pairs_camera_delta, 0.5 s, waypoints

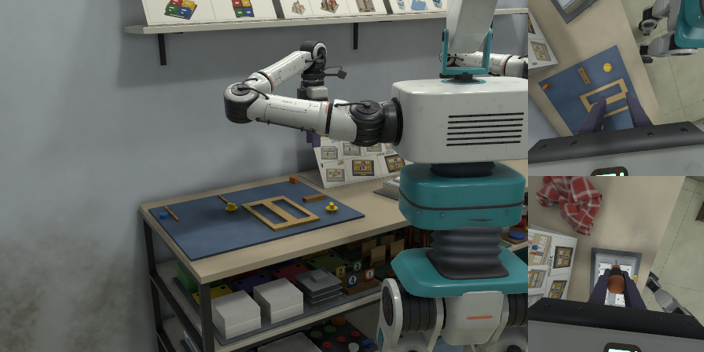R 641 -159 1807, 3 95 31, 55 24 -80, 29. L 148 -105 1534, 3 95 31, 21 30 -93, 46. Base. Camera 634, -4 -95 -31

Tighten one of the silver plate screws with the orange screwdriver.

R: position x=+0 y=+4 z=+2 rotation rx=+0.9 ry=+28.0 rz=+9.0 grip=-9 | L: position x=+0 y=+0 z=+0 | base forward=+0 left=+0 turn_left=+0.0
